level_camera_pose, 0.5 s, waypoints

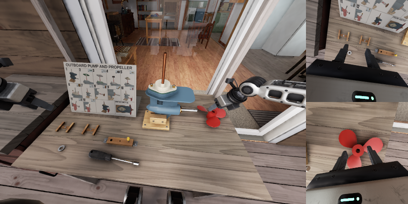R 349 421 377, -9 94 33, 97 0 24, 59. L -412 277 255, 3 94 34, 100 0 -9, 52. Base. Head 5 45. Camera 510, 0 71 71, 100 0 0
R587605344491594533597500524059 L397569314503594534600500491052 B500500500 E500500

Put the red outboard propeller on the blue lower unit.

R587614344492594533597500524059
